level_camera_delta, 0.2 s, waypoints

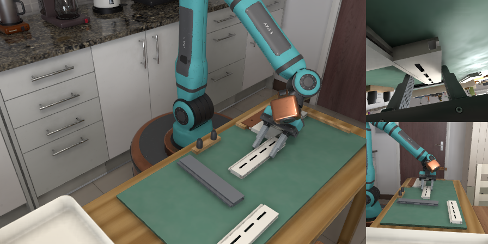R 234 608 781, -54 66 -52, 69 0 -72, 48. Camera 1377, 0 55 84, 100 1 0

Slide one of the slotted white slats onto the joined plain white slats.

R530500528499500501494
